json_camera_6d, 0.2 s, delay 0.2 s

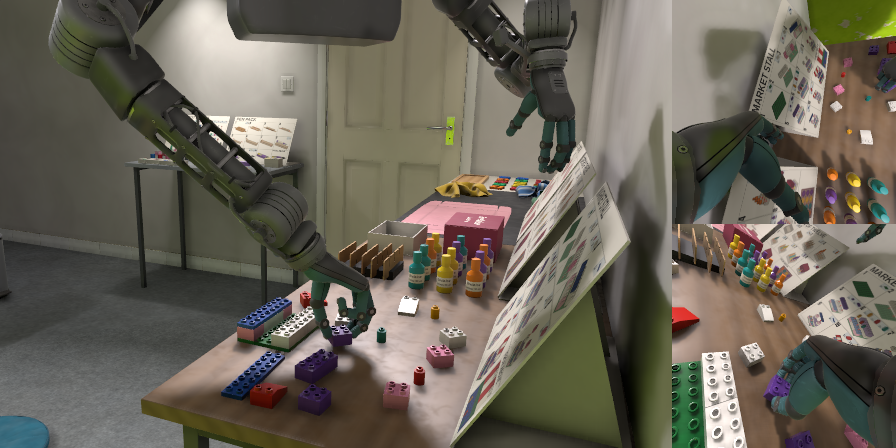R 7 167 878, -1 98 22, 94 -7 32, 25, tips 15 27 124, 24 67 125, 6 67 125, -10 40 63. L 347 -138 994, -17 77 62, -30 -64 71, 96, tips 15 12 123, 21 -106 124, 4 -106 125, -13 -107 122. Base. Camera 390, 2 -97 -22
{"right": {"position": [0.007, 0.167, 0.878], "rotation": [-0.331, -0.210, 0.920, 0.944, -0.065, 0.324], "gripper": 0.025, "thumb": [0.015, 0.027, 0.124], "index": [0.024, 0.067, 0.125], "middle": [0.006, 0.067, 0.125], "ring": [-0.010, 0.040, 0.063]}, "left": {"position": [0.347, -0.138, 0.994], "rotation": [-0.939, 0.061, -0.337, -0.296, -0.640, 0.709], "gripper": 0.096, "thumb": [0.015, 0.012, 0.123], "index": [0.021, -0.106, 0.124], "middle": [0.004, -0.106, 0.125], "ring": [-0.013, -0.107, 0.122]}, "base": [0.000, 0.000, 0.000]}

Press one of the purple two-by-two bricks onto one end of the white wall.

{"right": {"position": [-0.015, 0.135, 0.871], "rotation": [-0.145, -0.221, 0.964, 0.989, -0.022, 0.143], "gripper": 0.011, "thumb": [0.019, 0.058, 0.111], "index": [0.021, 0.048, 0.119], "middle": [0.006, 0.049, 0.118], "ring": [-0.010, 0.041, 0.058]}, "left": {"position": [0.346, -0.138, 0.993], "rotation": [-0.939, 0.061, -0.337, -0.296, -0.640, 0.709], "gripper": 0.096, "thumb": [0.015, 0.012, 0.123], "index": [0.021, -0.106, 0.124], "middle": [0.004, -0.106, 0.125], "ring": [-0.013, -0.107, 0.122]}, "base": [0.000, 0.000, 0.000]}
